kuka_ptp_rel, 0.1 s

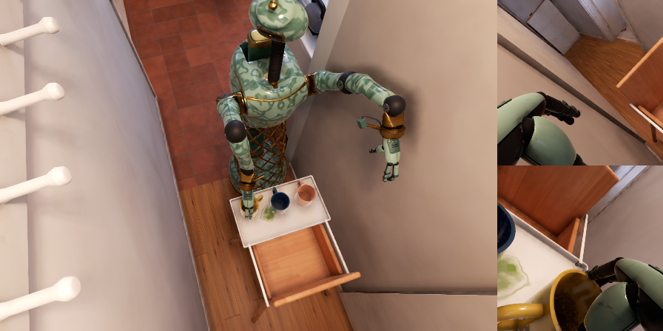R joints 130 6 5 123 32 34 -17, 411 -202 789, 0 0 -100, 94 -33 0, 78, tips 13 -6 104, 19 90 104, 4 81 106. L joints 145 2 0 29 -1 -79 -1, 502 185 1154, 0 0 -100, -100 0 0, 81, tips 13 10 103, 18 -89 104, 3 -90 105. Torso joints 605. Camera 717 -321 1974, -37 13 -92, 30 95 2

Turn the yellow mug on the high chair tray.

R: PTP_REL {A1 -0.03, A2 -0.04, A3 -0.02, A4 -0.14, A5 0.12, A6 -0.07, A7 -0.02}
R: GRIP(63.2)
L: PTP_REL {A1 -0.15, A2 0.00, A3 0.00, A4 -0.19, A5 0.00, A6 -0.06, A7 0.00}
